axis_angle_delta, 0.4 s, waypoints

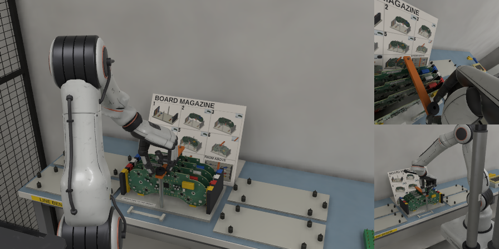R 558 68 162, -2 -1 -100, 57 -82 0, 17, tips 21 39 176, 21 94 178, 9 61 105, -14 57 93, -30 55 85. Base. Camera -508 -430 920, 83 31 -45, 35 -94 -1

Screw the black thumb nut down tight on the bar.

position: 0.0 0.0 0.0; rotation: 0.04 -0.23 0.97 2.6; gripper: 1.1; thumb: 0.0 0.2 0.0; index: 0.0 -0.5 -0.1; middle: 0.0 0.0 0.0; ring: 0.0 0.0 0.0; little: 0.0 0.0 0.0
base: 0.0 0.0 0.0
